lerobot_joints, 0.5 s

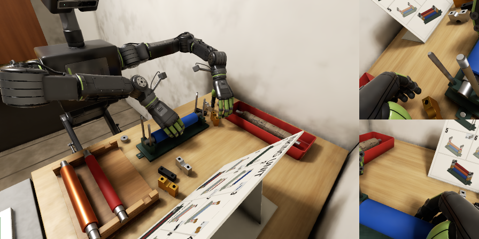R joints 106 1 -106 99 -123 59 -58, 456 175 872, 0 44 -90, 100 1 1, 37, tips 15 20 124, 21 73 126, 4 71 125, -13 69 121, -27 71 109. L joints 122 75 -122 97 103 -53 -8, 497 382 887, -1 0 -100, -89 45 1, 74, tips 15 -2 125, 21 -91 126, 4 -91 125, -13 -92 122, -27 -93 108. Torso joints 285. Base. Camera 867 -193 1321, -59 55 -60, 67 75 3
{"right_j1.pos": 105.8, "right_j2.pos": 1.4, "right_j3.pos": -106.0, "right_j4.pos": 99.1, "right_j5.pos": -123.0, "right_j6.pos": 59.0, "right_j7.pos": -58.0, "right_grip.pos": 38, "right_thumb_x.pos": 15.2, "right_thumb_y.pos": 20.4, "right_thumb_z.pos": 124.5, "right_index_x.pos": 21.2, "right_index_y.pos": 72.5, "right_index_z.pos": 125.8, "right_middle_x.pos": 4.3, "right_middle_y.pos": 71.4, "right_middle_z.pos": 125.5, "right_ring_x.pos": -12.7, "right_ring_y.pos": 69.2, "right_ring_z.pos": 121.5, "right_little_x.pos": -27.3, "right_little_y.pos": 71.1, "right_little_z.pos": 109.2, "left_j1.pos": 122.4, "left_j2.pos": 75.0, "left_j3.pos": -121.6, "left_j4.pos": 97.2, "left_j5.pos": 103.0, "left_j6.pos": -52.6, "left_j7.pos": -8.5, "left_grip.pos": 77, "left_thumb_x.pos": 15.1, "left_thumb_y.pos": -2.4, "left_thumb_z.pos": 124.8, "left_index_x.pos": 20.9, "left_index_y.pos": -91.2, "left_index_z.pos": 125.7, "left_middle_x.pos": 3.7, "left_middle_y.pos": -91.3, "left_middle_z.pos": 125.2, "left_ring_x.pos": -12.8, "left_ring_y.pos": -91.9, "left_ring_z.pos": 121.7, "left_little_x.pos": -27.4, "left_little_y.pos": -93.2, "left_little_z.pos": 107.7, "t1.pos": 284.9, "forward.pos": 0.0, "left.pos": 0.0, "turn_left.pos": 0.0}

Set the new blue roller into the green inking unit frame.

{"right_j1.pos": 105.3, "right_j2.pos": 1.1, "right_j3.pos": -106.4, "right_j4.pos": 98.8, "right_j5.pos": -123.3, "right_j6.pos": 58.9, "right_j7.pos": -57.8, "right_grip.pos": 36, "right_thumb_x.pos": 15.2, "right_thumb_y.pos": 19.2, "right_thumb_z.pos": 124.4, "right_index_x.pos": 21.0, "right_index_y.pos": 73.4, "right_index_z.pos": 125.7, "right_middle_x.pos": 4.2, "right_middle_y.pos": 72.3, "right_middle_z.pos": 125.4, "right_ring_x.pos": -12.7, "right_ring_y.pos": 70.0, "right_ring_z.pos": 121.3, "right_little_x.pos": -27.3, "right_little_y.pos": 72.0, "right_little_z.pos": 109.3, "left_j1.pos": 122.7, "left_j2.pos": 74.9, "left_j3.pos": -121.2, "left_j4.pos": 97.0, "left_j5.pos": 103.3, "left_j6.pos": -53.4, "left_j7.pos": -8.5, "left_grip.pos": 77, "left_thumb_x.pos": 15.1, "left_thumb_y.pos": -2.7, "left_thumb_z.pos": 124.8, "left_index_x.pos": 21.0, "left_index_y.pos": -90.8, "left_index_z.pos": 125.7, "left_middle_x.pos": 3.7, "left_middle_y.pos": -91.4, "left_middle_z.pos": 125.2, "left_ring_x.pos": -12.7, "left_ring_y.pos": -91.6, "left_ring_z.pos": 121.7, "left_little_x.pos": -27.4, "left_little_y.pos": -93.5, "left_little_z.pos": 107.9, "t1.pos": 284.7, "forward.pos": 0.0, "left.pos": 0.0, "turn_left.pos": 0.0}
